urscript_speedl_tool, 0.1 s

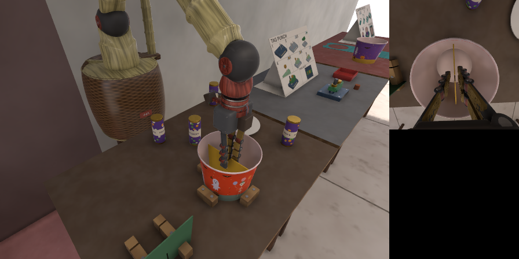R 86 426 436, 0 100 1, 73 0 69, 20. Camera 528, -1 59 80, 100 2 0

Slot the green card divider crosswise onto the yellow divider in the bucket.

speedl(in_tool([0.000, 0.000, 0.000, 0.00, 0.00, 0.00]), a=5)
rq_move(216)
